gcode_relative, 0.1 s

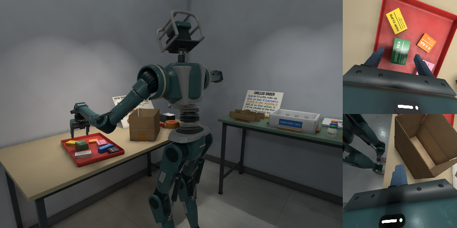R 325 -234 231, 0 67 -74, 94 25 23, 0. L 568 383 103, 37 -5 -93, -14 -99 -1, 82. Base. Camera -714 955 552, 63 -74 -24, -76 -65 0

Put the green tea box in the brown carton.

T2 G91 G1 X0.3 Y-1.0 Z-4.0
